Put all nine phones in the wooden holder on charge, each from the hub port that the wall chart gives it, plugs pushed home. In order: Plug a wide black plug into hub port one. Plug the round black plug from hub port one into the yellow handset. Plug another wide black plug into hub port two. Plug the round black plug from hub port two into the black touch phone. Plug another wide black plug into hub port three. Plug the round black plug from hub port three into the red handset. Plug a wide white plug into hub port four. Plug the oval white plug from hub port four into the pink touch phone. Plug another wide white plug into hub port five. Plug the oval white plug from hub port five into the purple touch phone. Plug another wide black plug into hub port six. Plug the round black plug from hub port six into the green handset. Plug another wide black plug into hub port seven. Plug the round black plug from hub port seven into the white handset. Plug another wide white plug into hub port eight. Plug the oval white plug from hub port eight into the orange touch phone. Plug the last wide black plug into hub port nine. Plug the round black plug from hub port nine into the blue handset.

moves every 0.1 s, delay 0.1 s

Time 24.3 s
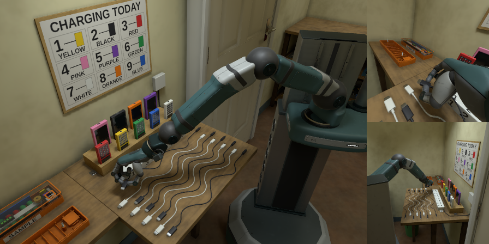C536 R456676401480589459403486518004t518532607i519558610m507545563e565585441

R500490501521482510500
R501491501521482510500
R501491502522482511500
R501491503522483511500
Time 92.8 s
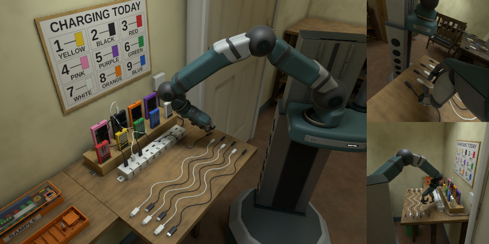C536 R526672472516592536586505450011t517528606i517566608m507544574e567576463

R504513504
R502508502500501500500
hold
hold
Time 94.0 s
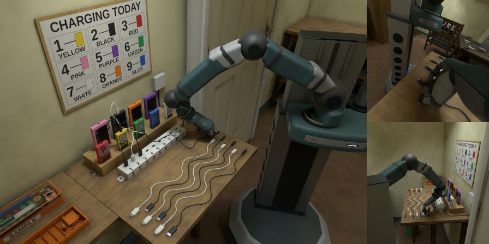C536 R532686482521593532584500446011t517528606i517566608m507544574e563582470

R502508503
R501506501
R500505500
hold
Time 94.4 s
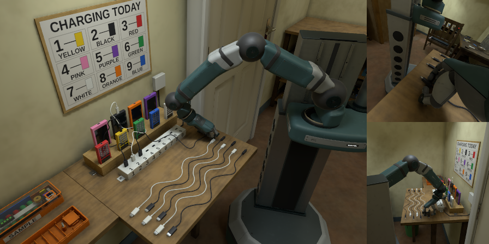C536 R532689483521593531584500445011t517529606i517566608m507544574e563584471

hold
Rt500503501i501495501
hold
hold
Rt499503500i500495500
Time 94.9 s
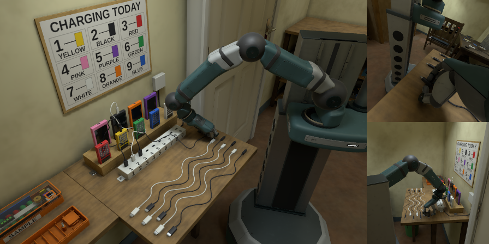C536 R532689483521593531584500445008t518530606i518562608m507544574e562584471

Ri500495500
Rt499503500i500495500
Rt500503500i501495500
Rt500503500i501495500
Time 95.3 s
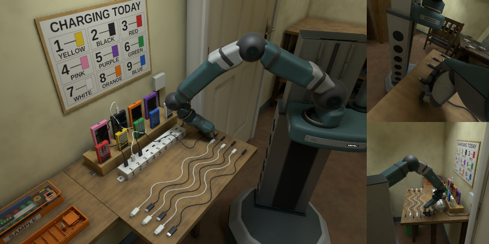C536 R532690483521593531584500445002t518533606i518557608m507544574e562584471

Rt500499500i500499500
Rt500502499i500498498m500500499
Rt501505497i501495496m500500497
Rt500508497i501493496
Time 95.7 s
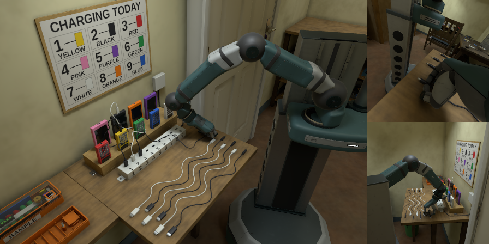C536 R532690483521593531584500445001t518534606i519555607m507544573e562584471

Rt500507497m500500497
Rt500507497i501492497m500500497
Rt501508497m500500497
Rm500500497
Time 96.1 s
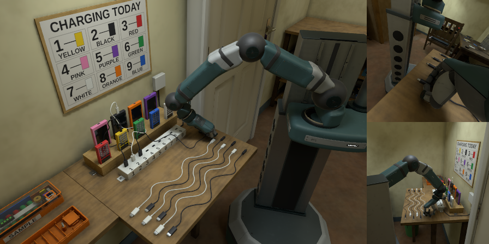C536 R532690483521593531584500445000t518535605i519554607m507544569e562584471

Rm500500497
R500500500
R500496500m500500497
R500490500
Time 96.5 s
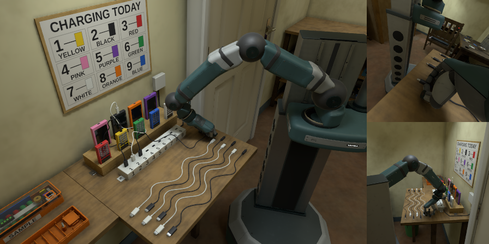C536 R532689483521593531584500445000t518535606i519554608m507544566e562584471

R500482500t501505498i501495497m500500497
R499478499501500501500t501503499i501497498m500501498
R492475492503501506500
R485475484506501512500
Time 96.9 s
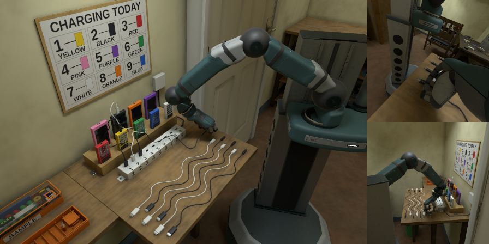C536 R532682482519593532583502445000t518535606i519554608m507545563e565580471

R477477475508502519500m500500501
R471479469508504525500
R467481468507506527500t500504498i500496498
R465482469505507528500t501505497i501495497
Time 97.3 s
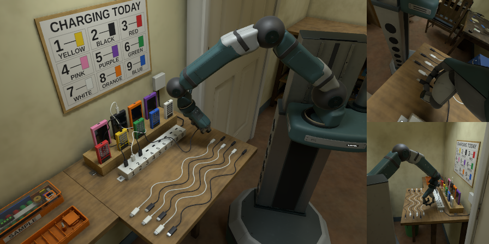C536 R520672471493590542576532443000t518535606i519554608m507545564e572569464

R462482472503508528500t501506497i501494497m500500499
R460482474500509528500t501507497i501493496
R459483476498510528500
R459483476496511528500t501508496
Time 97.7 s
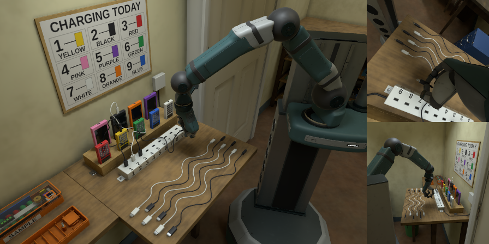C536 R503665459465580548549559437000t518535606i519554608m507545563e580561458

R458483475495511527500t502509496i502492495
R458483475493511527500
R458484475491511526500
R459484475490510526500
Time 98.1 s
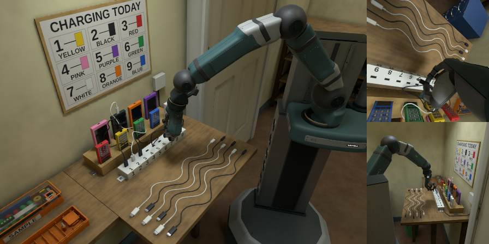C536 R485657450445567549513566426000t518535606i520554608m507545563e583559455

R459485474488509526500
R458485475487509525500
R456485477486509525500
R454485479484508525500
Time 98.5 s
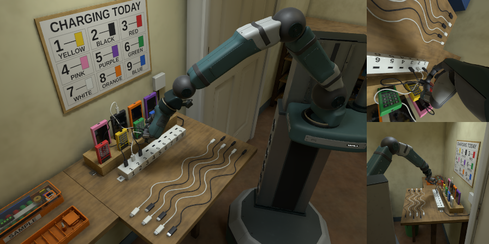C536 R466650440430553548481550416000t518535606i521554608m507545563e582560452

R452485480484507524500
R452485482483506523500
R454487484484505522500
R458491487485504519500
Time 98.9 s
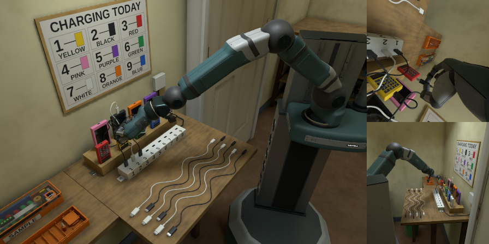C536 R448643433421541545461524411000t518535606i521554608m507545563e575568450

R466498494489503514500
R474505500494502509500
R483508504497502505500
R489509505
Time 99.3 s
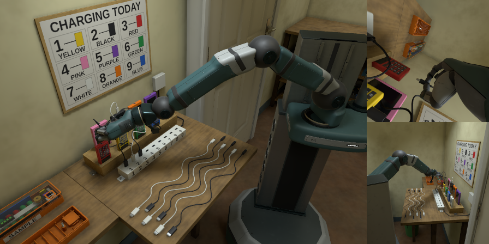C536 R434641430416532544454500411000t518535606i521554608m507545563e566579448

R495505504t502507497i500492496
Rt501505498i499495498
Rt501504498i499496498
hold
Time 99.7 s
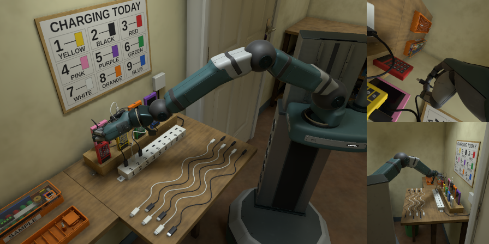C536 R431643432416531544453498412000t518535606i519554608m507545563e564583449

Rm500500501
hold
hold
hold
R501504499
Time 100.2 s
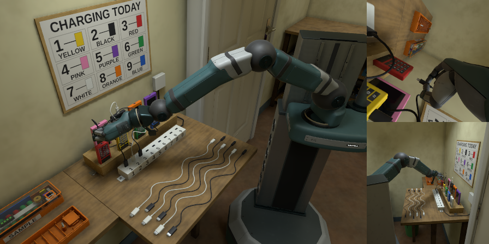C536 R431643432416531544453499412000t518535606i519554608m507545564e564583449

R502508498500500501500
R501510498
R500510499
R500508500501500500500
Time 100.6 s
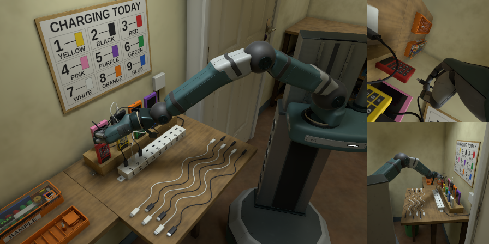C536 R431646431415530544453498412000t518535606i519554608m507545564e563584448

R500506500
R500505500500500500500
R500505500
R500504500
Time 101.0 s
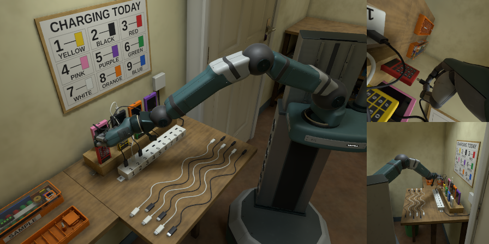C536 R431649431415530544453499412000t518535606i519554608m507545564e563585448

R501504500
hold
Ri501495497
Rt501506498i501494497m500500499
